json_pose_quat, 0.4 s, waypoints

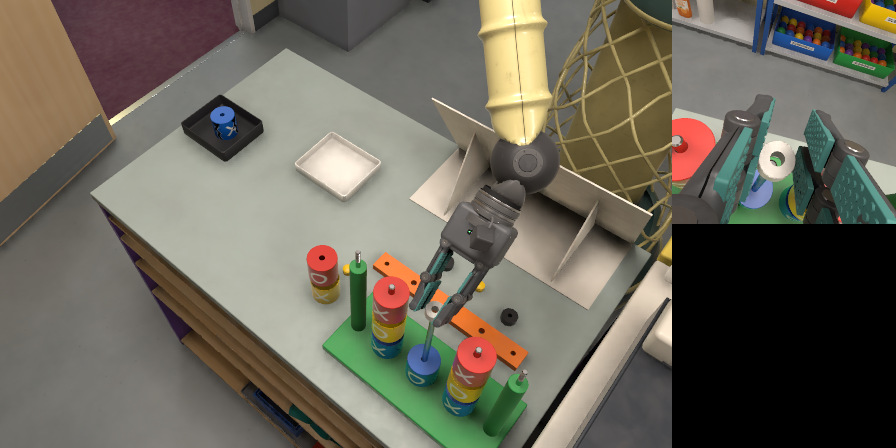R 1009 -144 285, 73 -13 -67, -17 -98 0, 26. Camera 1402 -38 1045, -48 -32 -82, -52 85 -3
{"arm": {"position": [1.009, -0.144, 0.285], "rotation": [0.036, 0.910, -0.079, 0.406], "gripper": 0.026}}

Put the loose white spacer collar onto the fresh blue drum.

{"arm": {"position": [1.009, -0.143, 0.274], "gripper": 0.000}}
